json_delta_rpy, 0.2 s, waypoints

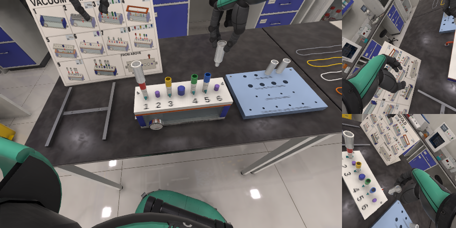R 521 11 1028, 0 1 -100, 61 79 1, 16, tips 15 31 125, 25 61 126, 6 62 125, -10 42 58, -22 41 52. L 507 351 1087, 0 0 -100, -94 34 0, 36, tips 15 -21 124, 24 -72 125, 7 -73 125, -10 -40 66, -22 -39 59. Base. Head 17 46. Camera 153 24 1231, 52 21 -83, 29 -96 -5

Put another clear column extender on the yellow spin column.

{"right": {"position": {"x": -36.2, "y": 40.6, "z": 16.5}, "rotation": {"roll": 0.4, "pitch": -0.1, "yaw": 0.1}, "grip": 0.01, "thumb": {"thumb_x": 1.6, "thumb_y": 8.9, "thumb_z": -2.1}, "index": {"index_x": -1.2, "index_y": -5.2, "index_z": -1.4}, "middle": {"middle_x": -0.2, "middle_y": -2.1, "middle_z": -0.7}, "ring": {"ring_x": -0.4, "ring_y": -0.6, "ring_z": 0.6}, "little": {"little_x": 0.3, "little_y": 0.0, "little_z": 0.3}}, "left": {"position": {"x": 0.0, "y": 0.0, "z": 0.1}, "thumb": {"thumb_x": 0.0, "thumb_y": -0.1, "thumb_z": 0.0}, "index": {"index_x": 0.0, "index_y": 0.4, "index_z": 0.0}, "middle": {"middle_x": 0.0, "middle_y": -0.1, "middle_z": 0.0}, "ring": {"ring_x": 0.0, "ring_y": 0.0, "ring_z": -0.2}, "little": {"little_x": 0.4, "little_y": -0.1, "little_z": -0.5}}}
